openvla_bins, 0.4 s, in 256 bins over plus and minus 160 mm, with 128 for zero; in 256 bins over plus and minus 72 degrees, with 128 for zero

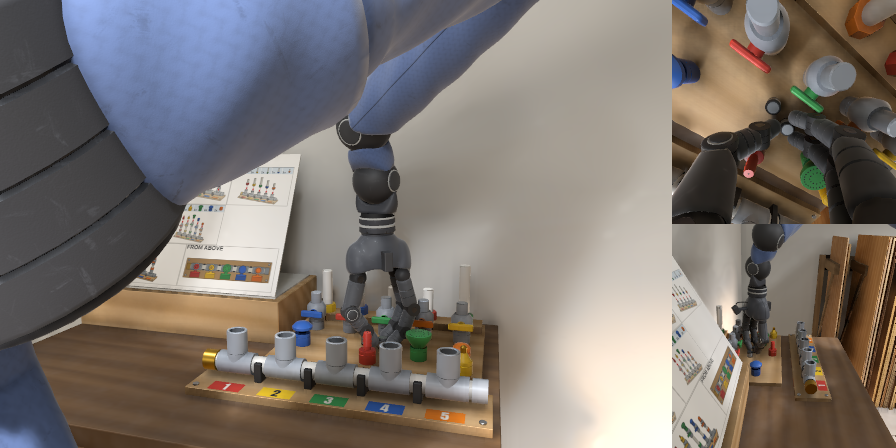R 76 189 887, 4 99 15, 96 -8 26, 8, tips 0 -15 177, 15 15 178, -15 16 178. Camera 1168, -1 -99 -14

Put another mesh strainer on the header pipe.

128 105 118 128 161 133 0 128 128 128 128 127 128 128 127 128
